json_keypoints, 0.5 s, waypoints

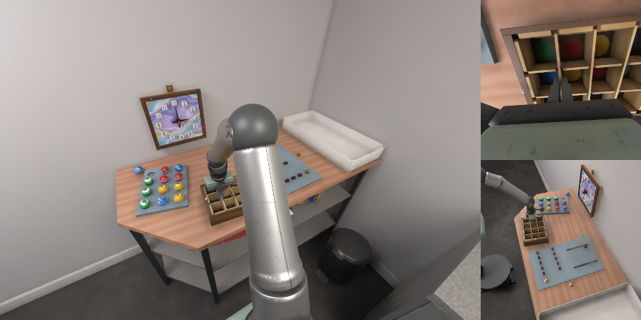R 540 -76 58, 0 0 -100, -12 -99 0, 3. Camera 9 109 704, 69 -37 -62, -47 -88 0
{"arm": {"points": [539.6, -75.6, 178.2, 541.1, -64.6, 58.2, 538.5, -86.9, 58.2]}}

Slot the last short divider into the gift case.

{"arm": {"points": [539.0, -75.5, 171.0, 541.6, -55.0, 51.0, 537.1, -96.3, 51.1]}}
